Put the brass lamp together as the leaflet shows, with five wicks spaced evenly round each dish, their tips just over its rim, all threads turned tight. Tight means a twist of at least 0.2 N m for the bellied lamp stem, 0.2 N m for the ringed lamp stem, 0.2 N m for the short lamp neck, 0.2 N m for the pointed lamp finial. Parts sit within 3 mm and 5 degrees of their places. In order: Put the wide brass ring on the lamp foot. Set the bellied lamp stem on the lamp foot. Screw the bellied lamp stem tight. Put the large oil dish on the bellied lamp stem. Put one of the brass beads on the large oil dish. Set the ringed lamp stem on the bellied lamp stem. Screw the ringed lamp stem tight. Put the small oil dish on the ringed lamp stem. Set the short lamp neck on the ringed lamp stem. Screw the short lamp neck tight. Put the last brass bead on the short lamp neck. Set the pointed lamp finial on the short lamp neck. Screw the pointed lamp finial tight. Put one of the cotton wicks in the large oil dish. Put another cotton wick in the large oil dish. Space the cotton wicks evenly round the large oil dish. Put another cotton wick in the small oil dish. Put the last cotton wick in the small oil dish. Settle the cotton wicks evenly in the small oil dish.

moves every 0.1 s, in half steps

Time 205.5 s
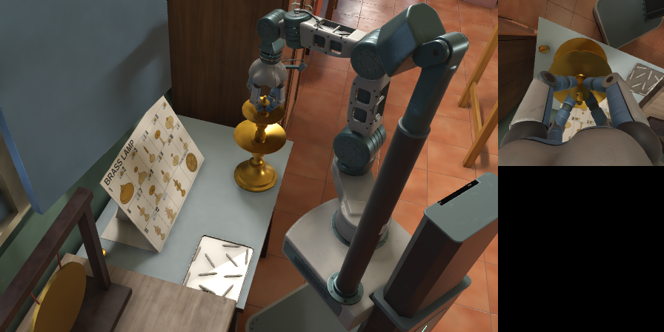C546 R529723532500600500427500431021t500478657i518500657m500518657r479500657e586648489

R501498502500614500500
R503498501499614498500
R503498501500614500500
R503498501500614500500
R504498500500614500500
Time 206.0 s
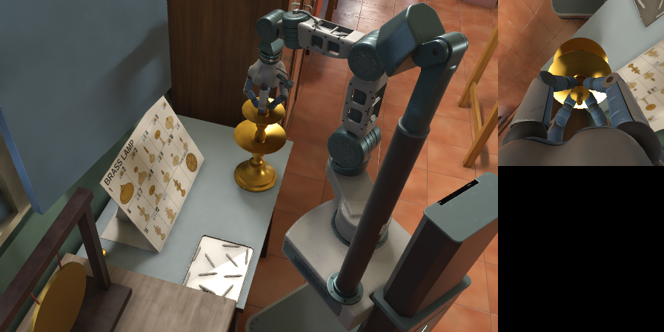C546 R528723532500600500404500530021t500479656i518500657m500518657r479500657e584647487

R504498500498614501500
R504498498498614501500
R505498497499614498500
R505498497499614498500
R504498496500614500500e493500490
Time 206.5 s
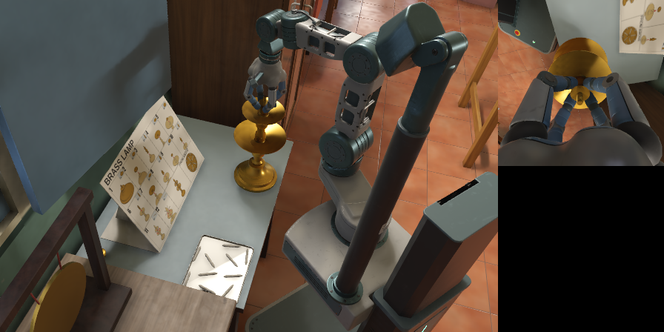C546 R528723533500600500479500598021t500479656i519500657m500519657r479500657e581647484

R504498496500614500500
R504498496498612501500
R504498494497612499500
R502498495499614498500
R502498495499614498500t500513494i475501486m500478488r525501486
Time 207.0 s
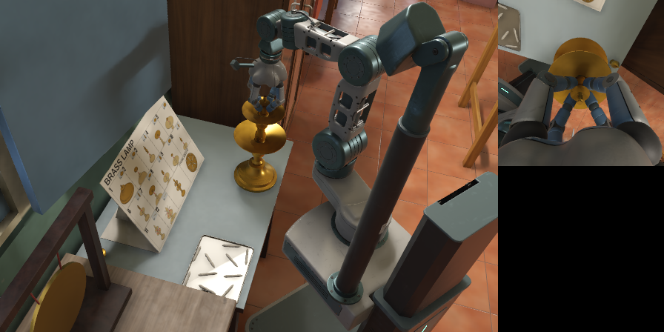C546 R529723533500600500575500566021t500479656i519500657m500518657r479500657e577647480

R502498495500612500500
R500498496500612500500
R500498496500612500500e486500485
R500498496500594500500i475501486r525501486
R498498496500570500500i475501486r526501486
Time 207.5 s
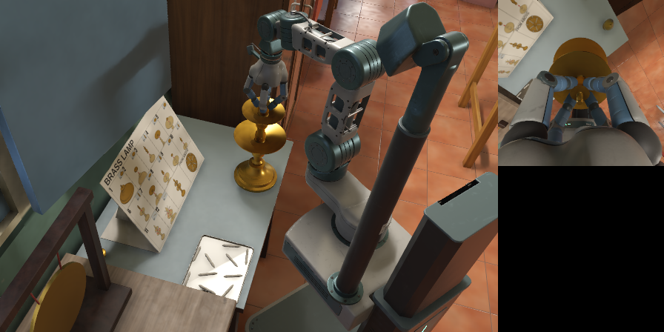C546 R529723533500600500596500472021t500478656i519500657m500518657r479500657e573647476

R498498496500540500500i475501486r526501486
R498498496500514500500i475501485r526501486
Ri475501485r526501486
Ri474501485r526501486
R499500498500500500500i474501485r526501486
Ri474501485m499479488r526501486
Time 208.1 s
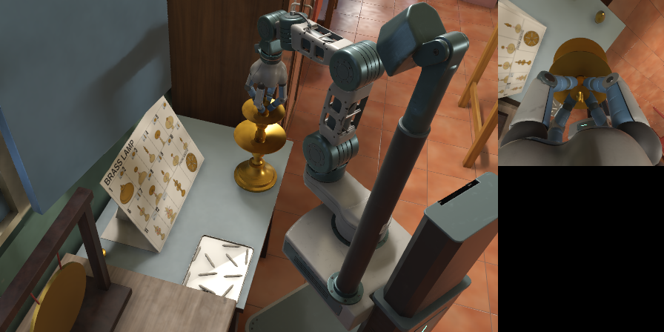C546 R529723533500600500589500455021t500478656i519500657m500518657r479500657e572647475

Ri474502485r526502486
Ri474502485m499479488r526502486
R500500500500500500500i474502485r526502486
Ri474502485r526502486
Ri474502485r526502486
Ri474502485r526502486
Ri474502485r526502486
R499500498500498500500t500507497i485501493m500488495r515501493
R498498496500496500500t500501500i499500500m500499500r501500500
R498498496500484500500t500498500i502500500m500502500r498500500
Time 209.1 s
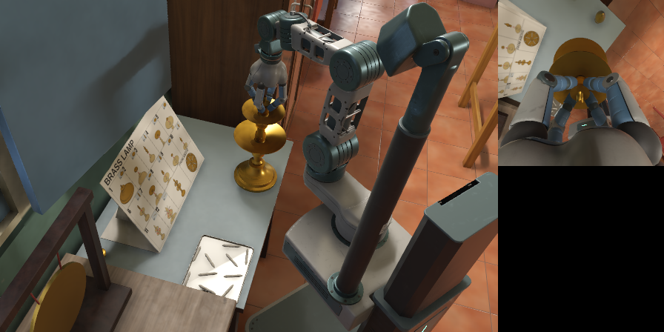C546 R529723533500600500589500455022t500478657i519500658m500519658r479500658e572647475

R498500496500462500500t500496500i504500500m500504500r496500500
R499500498500436500500i502500499m500503499
R500500500500408500500
R500500500500390500500t500501500
R500500500500384500500
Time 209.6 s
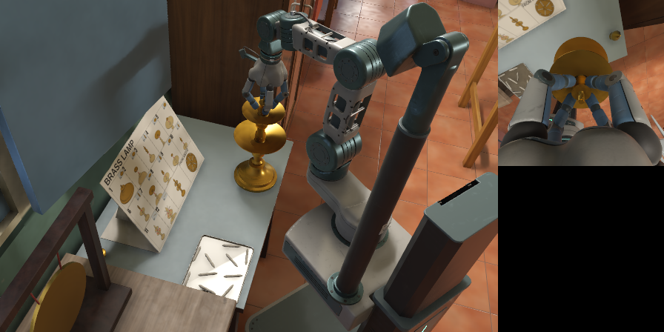C546 R529723532500600500598500520030t500474657i524500658m500523657r475500658e575647477

R500500500500384500500
R500500500500384500500i499500499
R500500500500382500500e520500522
R500498500500382500500
R500498500500384500500
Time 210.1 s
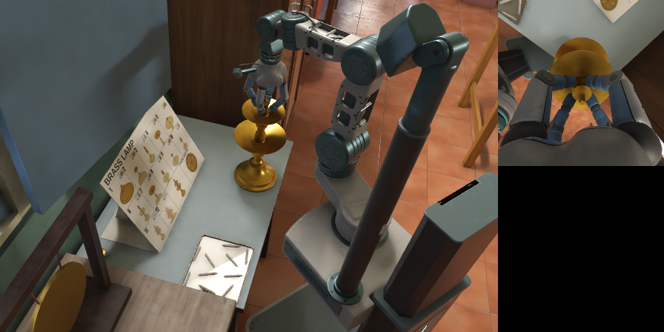C546 R529723532500600500527500596029t500475657i523500657m500523657r475500658e580647482

R500500500500384500500
R500500500500384500500
R500500500500384500500
R500500500499384498500m500499500
R500500500499384498500
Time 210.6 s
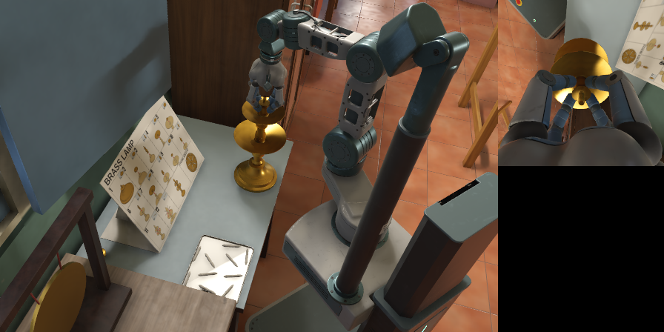C546 R529723532500600500428500569029t500475657i523500657m500524657r475500658e583647486

R500500500500384500500
R500500500500384500500
R500500500500384500500
R500500500500384500500
R500500500500384500500i503500501m500503500r499500500
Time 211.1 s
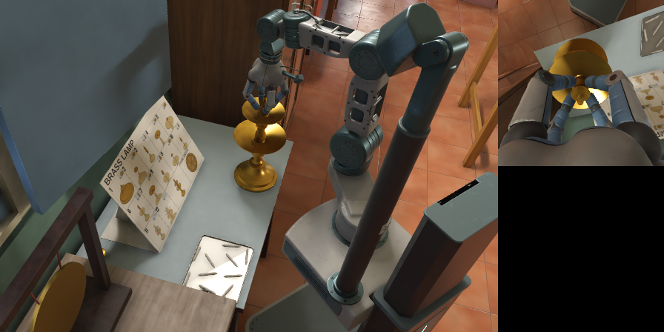C546 R529723532500600500405500468029t500475657i523500657m500523657r475500658e585647488

R502500499500382500500t500499500
R500500500500382500500
R500498500500384500500
R500500500500384500500t500499501i501500500
R500500500500384500500
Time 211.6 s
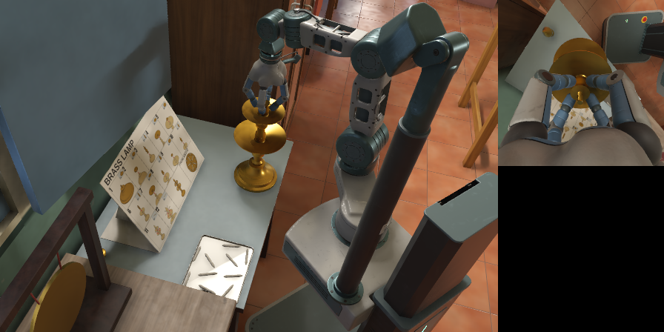C546 R529723532500600500484500401033t500474657i526500658m500526657r474500658e586648490

R500500500500394500500
R500500500500418500500
R500500500500446500500
R500500500501474502500
hold
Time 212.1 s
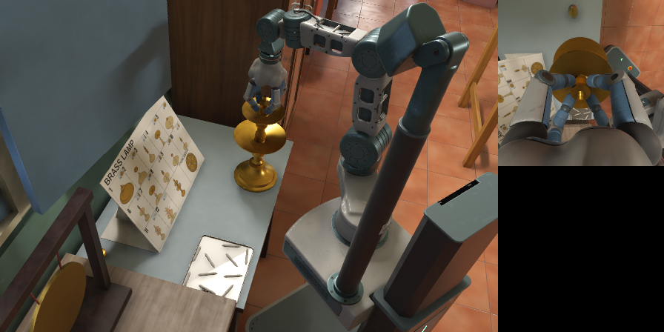C546 R529723532500600500548500412033t500474658i526500658m500526657r474500658e587648491

hold
hold
R500500500500502500500t500506500i495500500m500495500r506500500
R502500499500508500500
R500500500500522500500t500506500i495500500m500495500r506500500
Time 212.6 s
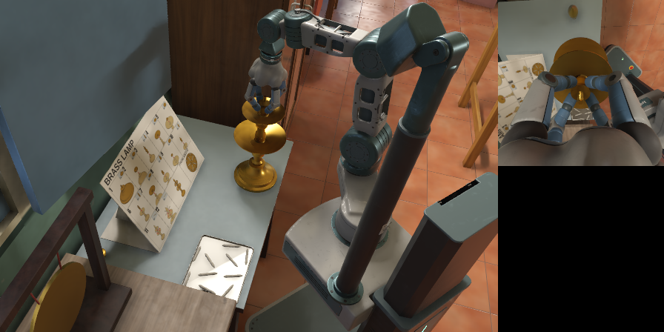C546 R529723532500600500544500410026t500477658i522500658m500522657r478500658e587648491

R500500500499542498500t500501499i495500500m500495500r506500499
R502500499499576498500i499500500m500495500r501500499
R502500499500604500500t500506498i495500498m500496498r507500497
R500500500500616500500t500513495i486500493m500488493r516500492e502500499
R500500500500618500500t500518492i478500488m500480488r525500487
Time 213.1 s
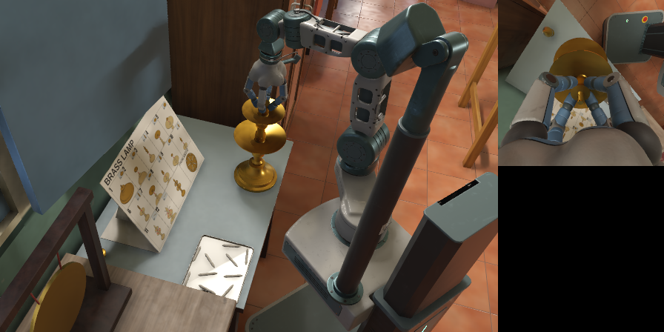C546 R529723532500600500463500407021t500479658i520500657m500519657r480500658e587648490

R502500499500618500500t500519490i476500486m500478487r526500485
R502498499500618500500t500518491i477500487
R502498499500618500500
R502498499498618501500
R502498499498618501500
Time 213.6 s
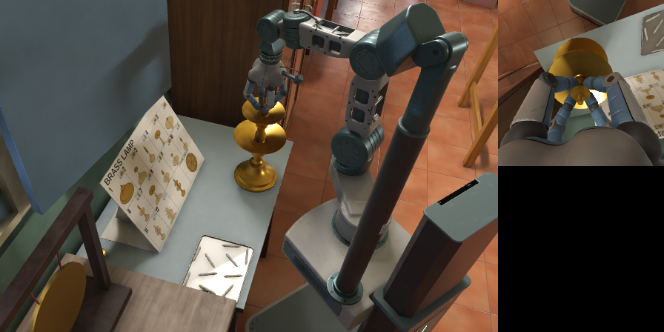C546 R528723532499600500400499490020t500480658i520500657m500519657r480500658e585648488

R502498499499618498500
R504498498499620498500
R504498498500620500500
R504498498500618500500
R503498496500618500500
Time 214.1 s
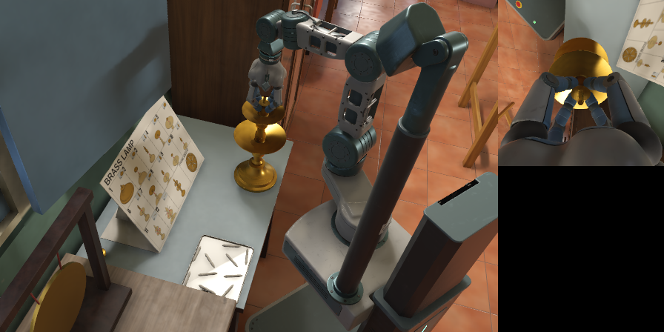C546 R528723533500600500447500585020t500480658i520500657m500519657r480500658e582647485

R503498496500618500500
R503498496500618500500
R503498496498618501500e492500488
R503498496500618500500
R503498496500618500500
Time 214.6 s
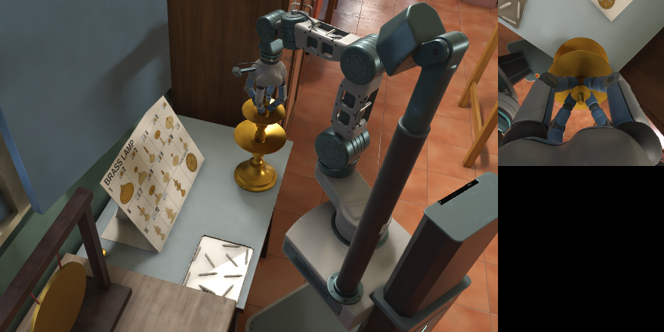C546 R529723533500600500551500586020t500480658i520500657m500519657r480500657e579647482

R501498497500618500500
R501498497500618500500
R501498497500616500500
R501498497500604500500
R501498497500588500500e490500489
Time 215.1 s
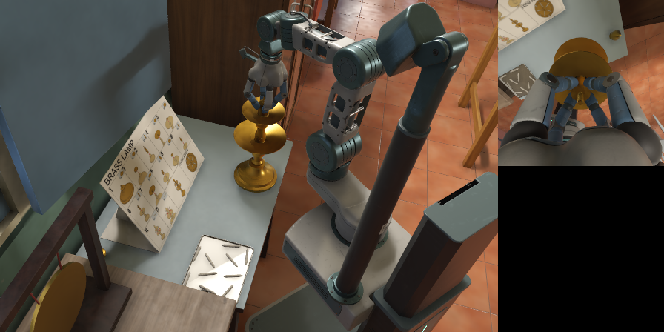C546 R529723533500600500600500500020t500480658i520500657m500519657r480500658e574647477

R501498497500574500500
R501498497500562500500t500517492m499478488r525499486
R499498498501548497500m499478488r525499486
R499498498499532498500m499478488r525499486
R499498498500516500500m499478488r525499486
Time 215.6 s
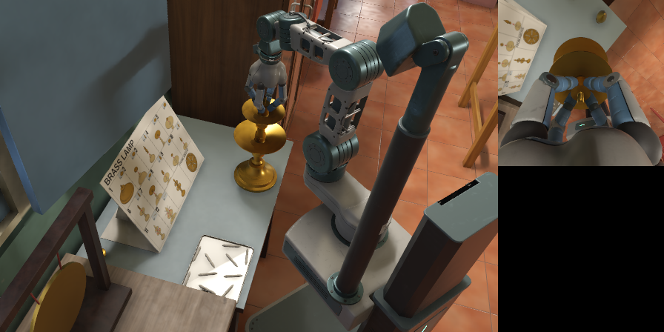C546 R529723533500600499590500456021t500480658i520500657m500519657r480500658e572647476

Rm499478488r525499486
Ri478499488m499478488r525499486
R499498498500500500500i477499488m499478488r525499486
Ri477499488m498478488r525499486
Ri477499487m498478487r525499486
Rt500513494i482499491m499483491r519499490
R499498498500498500500t500504498i494500497m500494497r507500497
R499498498500492500500t500499500i501500500m500501500r499500500
R499498498500472500500t500497500i503500500m500503500r497500500
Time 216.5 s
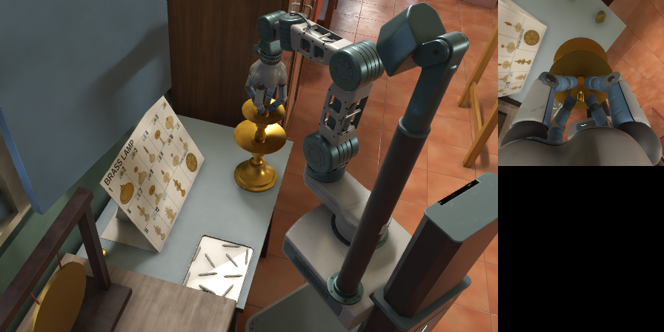C546 R529723532500600500590500457023t500478658i521500658m500520657r479500658e572647475

R499498498500448500500t500495500i505500500m500505500r495500500
R500500500500416500500i505500500m500506500r495500500
R501500502500392500500m500504501
R501500502500382500500i501500500
R502500499500380500500e524500522
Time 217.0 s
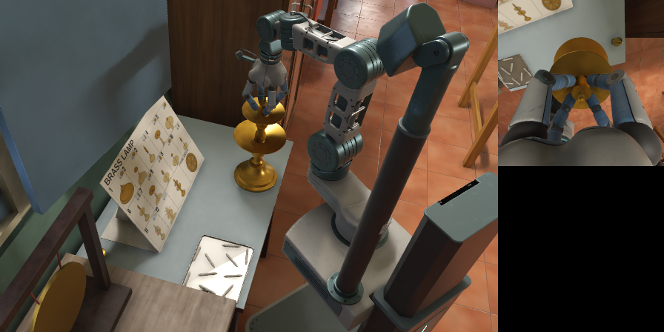C546 R529723532500600500594500535034t500473658i527500658m500526658r474500658e575647478

R500500500500380500500
R501500502500380500500
R500500500500380500500
R499498498498380501500
R500498500498380501500
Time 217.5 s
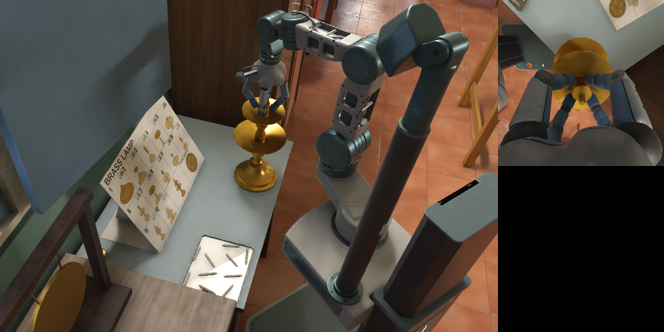C546 R529723532500600500509500600034t500473658i527500658m500527658r473500658e580647483

R501500502500380500500
R500500500500380500500
R500500500500382500500
R500500500500382500500
R500500500500384500500
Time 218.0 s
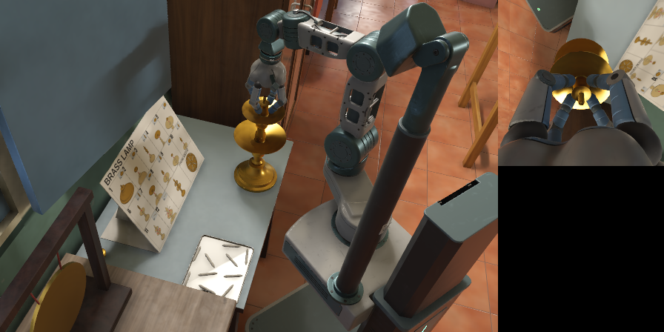C546 R529723532500600500415500552034t500473658i527500658m500527658r473500658e583647486

R500500500500404500500
R500500500500432500500
R500500500500464500500
R500500500500488500500
hold
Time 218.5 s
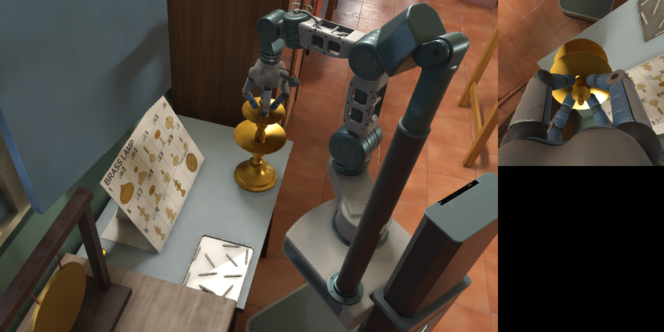C546 R529723532500600500400500501034t500473658i527500658m500527658r473500658e585647488

R500498500
Rt500506500i494500500m500494500r506500500
R500500500500502500500
R500500500500506500500t500506500i494500500m500494500r506500500
R500500500500522500500t500506499i494500499r501500499
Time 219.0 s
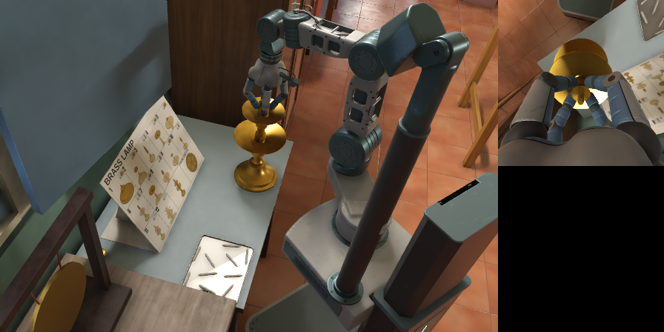C546 R529723532500600500400500503024t500479658i521500658m500522658r478500658e584647488

R502500499500544500500t500502499i494500499m500499499
R500500500500576500500t500505498i494500498m500492497r508500497
R498500501500604500500t500510495i487500493m500482491r518500492e496500496
R500500500500616500500t500514493i479500488m500474487r525500488
R502500499500620500500t500516491i476500486m500473485r526500486
